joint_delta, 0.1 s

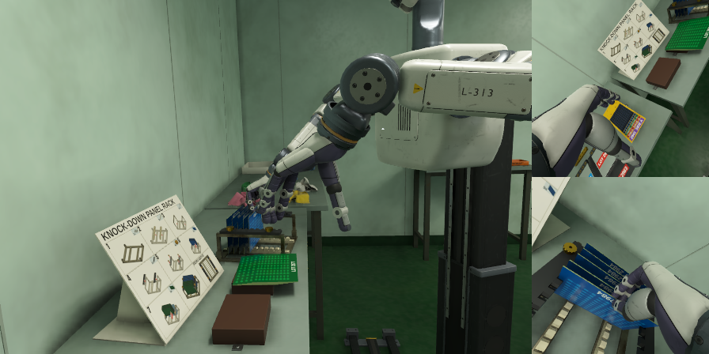R joints 75 101 -119 112 13 -31 92, 370 -558 978, 8 -3 -100, 89 -45 9, 0, tips 15 40 124, 23 51 125, 6 51 125, -10 43 56, -22 42 51. L joints 55 77 -51 116 96 -61 -17, 476 294 1174, 0 0 -100, -64 77 0, 96, tips 15 12 123, 21 -106 124, 4 -106 125, -13 -107 122, -28 -104 102. Torso joints 871. Base. Camera 678 834 1336, -24 -96 -16, -97 25 -5

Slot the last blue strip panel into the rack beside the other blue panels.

R501497494498490500510500t502521491i499490496m499491495r500500500l500500500 L500501500501501501500500
